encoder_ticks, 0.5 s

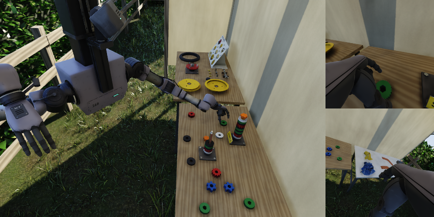R joints 50 98 125 -76 96 -145, 288 -345 1393, 0 0 -100, 100 0 0, 96, tips 15 -12 123, 26 105 124, 5 106 125, -16 106 122, -40 102 103. L joints -1 49 59 21 -35 92, 414 761 872, 45 -8 -89, -8 -100 5, 51, tips 15 -1 124, 25 -91 126, 5 -44 74, -11 -40 66, -27 -38 60. Torso joints 541. Base. Camera 883 -375 1867, -56 55 -62, 70 71 0
2619,3160,3474,1182,3144,401,96,15,-12,123,26,105,124,5,106,125,-16,106,122,-40,102,103,2040,2604,2720,2284,1645,3092,51,15,-1,124,25,-91,126,5,-44,74,-11,-40,66,-27,-38,60,541,0,0,2048

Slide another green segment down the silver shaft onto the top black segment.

2619,3161,3474,1182,3144,401,96,15,-12,123,26,105,124,5,106,125,-16,106,122,-40,102,103,2055,2599,2696,2283,1652,3074,51,15,-1,124,25,-91,126,5,-44,74,-12,-40,65,-27,-38,60,541,0,0,2048
